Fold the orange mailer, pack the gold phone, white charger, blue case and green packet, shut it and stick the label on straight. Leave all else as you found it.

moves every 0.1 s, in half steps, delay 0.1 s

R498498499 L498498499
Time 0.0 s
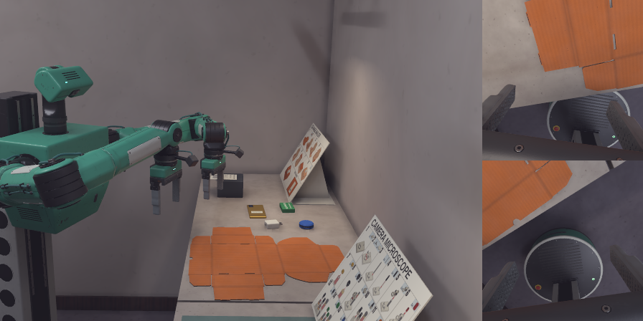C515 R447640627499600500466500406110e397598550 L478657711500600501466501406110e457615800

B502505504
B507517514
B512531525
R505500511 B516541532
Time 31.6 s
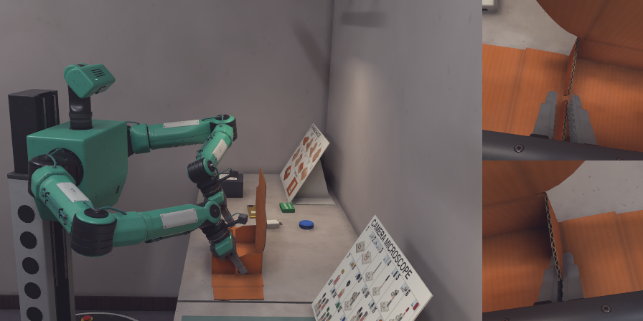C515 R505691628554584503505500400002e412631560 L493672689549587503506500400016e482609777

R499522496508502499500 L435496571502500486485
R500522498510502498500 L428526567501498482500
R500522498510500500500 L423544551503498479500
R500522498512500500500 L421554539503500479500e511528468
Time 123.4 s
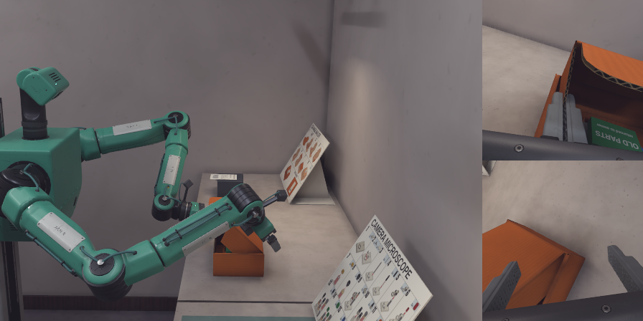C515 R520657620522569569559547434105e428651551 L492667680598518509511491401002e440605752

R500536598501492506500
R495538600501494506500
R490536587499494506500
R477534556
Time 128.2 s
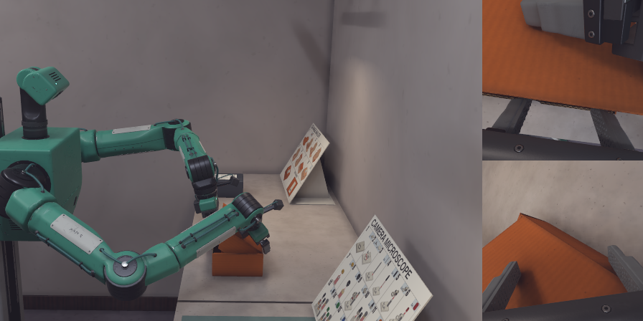C515 R513672649514568572558553438105e430661561 L485670646525597500501500400070e443609734

R498520502494498499500 L492516503
R498524500490500499500 L490514503
R498524500486502501500 L488512501
R496520500488502501500 L490506501
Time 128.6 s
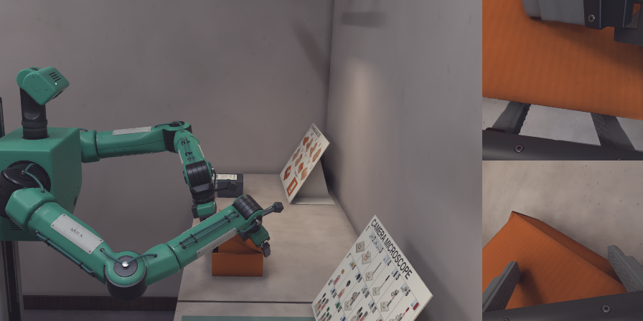C515 R513675648514572567558549435105e431660562 L483673646526597500501500400070e443611734

R496516502 L492498501
R496514500496500500500 L478492502
R496514500494500499500 L459484505
R500518500490502501500 L452474516
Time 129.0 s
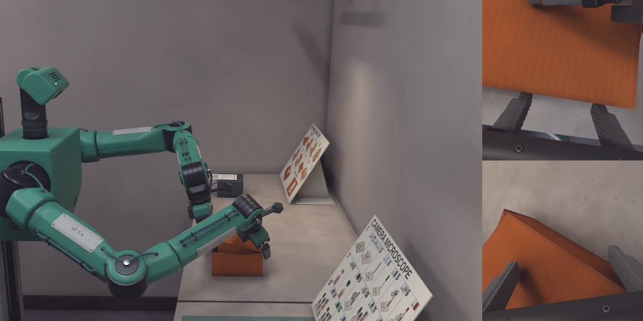C515 R513677648515575565558547433105e431660562 L478672646526597500502500400070e443610736

R504522500484504501500 L455464530500500500500e493476534
R506522499478506500500 L464454547e488466549
R506520497478506498500 L471446558
R504514496484504499500 L474444564
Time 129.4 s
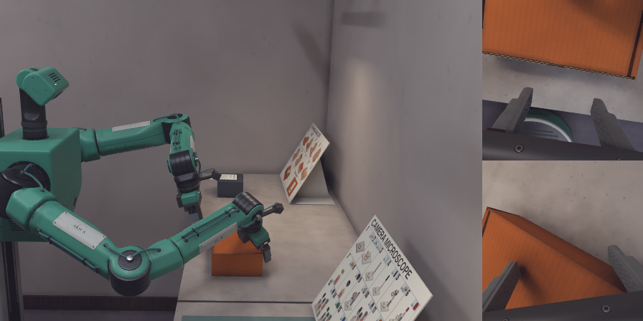C515 R514679647516582555556539427106e433657564 L470663655526597500502500400070e440603746

L479448560
L489468537
hold
L498498500
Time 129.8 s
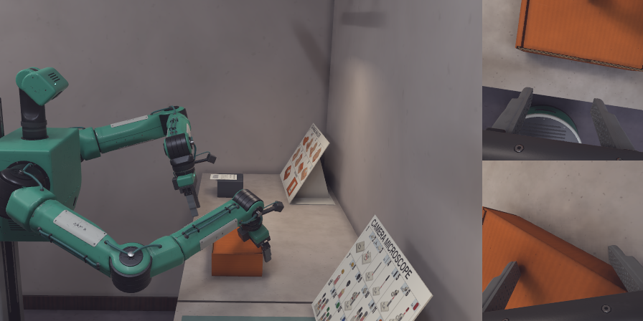C515 R514679647515583554556538426106e433657564 L467656663526597500502500400070e438600754

hold
R504508500
R508478501
R514442501
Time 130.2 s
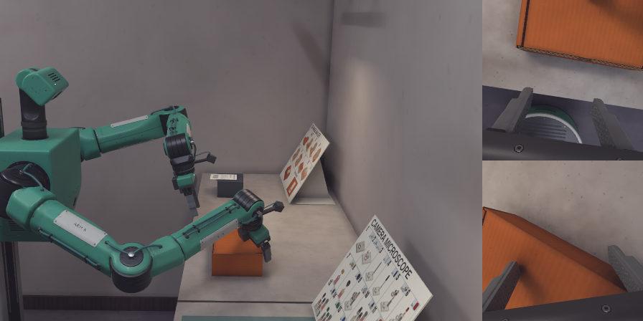C515 R515678647515583553556537426105e434656565 L467656663525597500502500400070e438600754

R512412501e521448512 L498498502
R506406501
R504402500
R502398500
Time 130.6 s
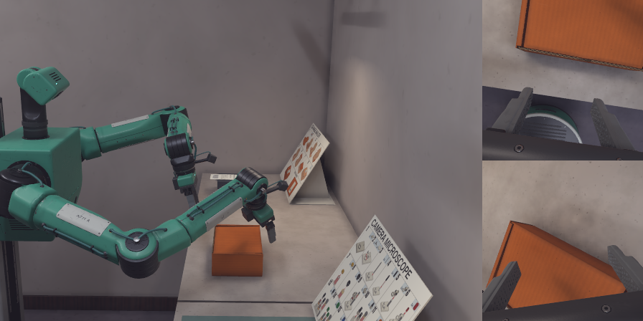C515 R517659647517584552555536425105e438645567 L467656663526597500502500400070e438600754

R500394502
R498400502
R498438502
R498478502
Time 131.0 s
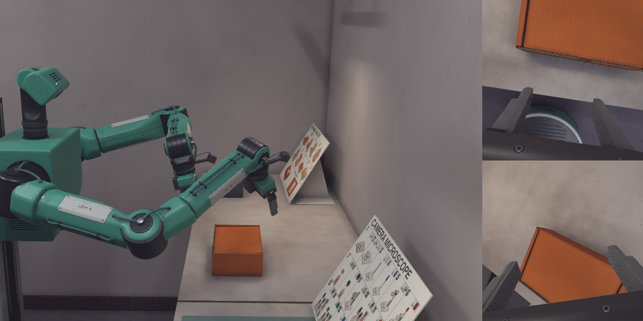C515 R518640647517584552555535425105e441634570 L467656663526597500502500400070e438600754

hold
hold
hold
hold
R496498502
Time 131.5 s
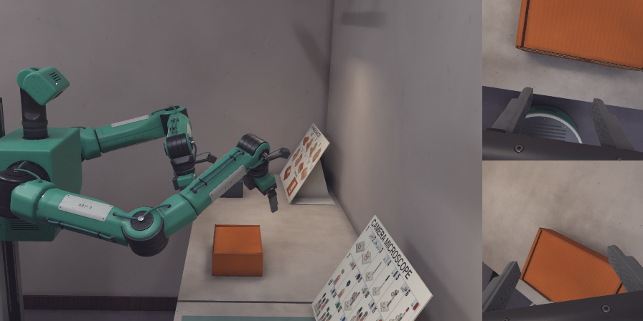C515 R518640647517584552555535425105e441634570 L467656663525597500502500400070e438600754

hold
R496498502
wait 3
B501498504
B503493515
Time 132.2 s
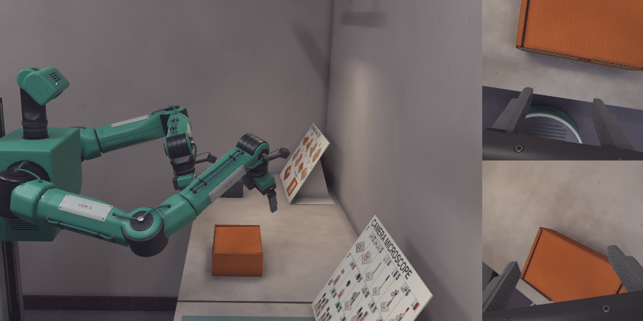C515 R518639648516584552556535425105e441634570 L467656664526597500502500400070e438600755

B505486531
B508478546
B510473557
B512470565
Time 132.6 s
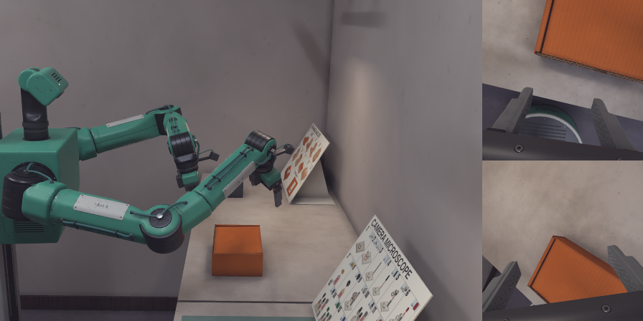C515 R522639664510584554565536433105e457634577 L470656673525597504515500401070e429600759

B513469568
B512470566
B511473559
B509478549
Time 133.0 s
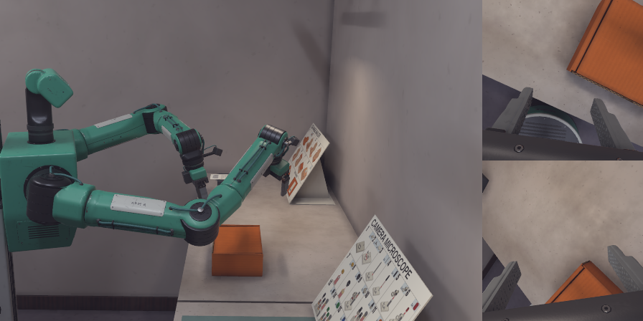C515 R525640690499584554577536447105e477634591 L472656688524597508534500406070e415600765

B506484536
B503491520
hold
hold
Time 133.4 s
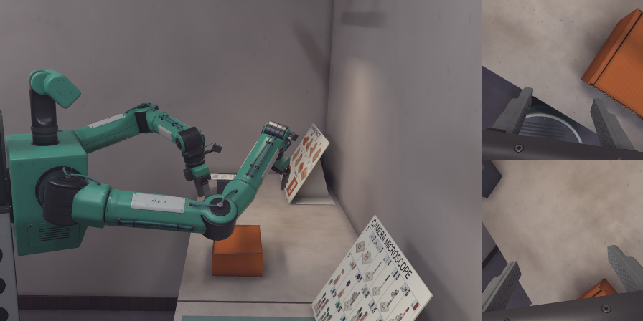C515 R524640699495584554580535452105e484634597 L472656693523597510540500409070e409600766

hold
hold
hold
hold
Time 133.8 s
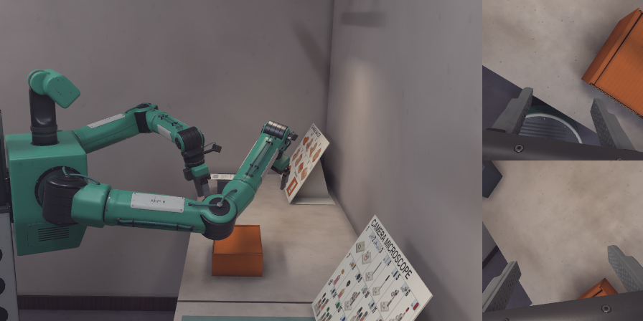C515 R524640699495584554580536452105e484634597 L472656694523597510540500409070e409600766

hold
L497496544492488489466
L499494588485474476500
L498494610483468473500
L498496607483468473500e410524584
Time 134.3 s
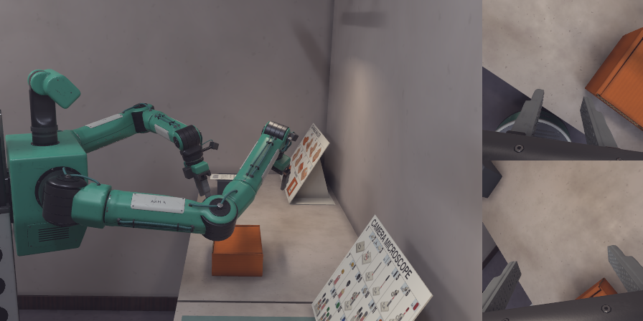C515 R524640699495584554580536452105e484634597 L472655705533594507551489415036e398603779

L500494606483470473500
L499492604483470473500
L498492606483468473500
L498494606483468473500e411532548
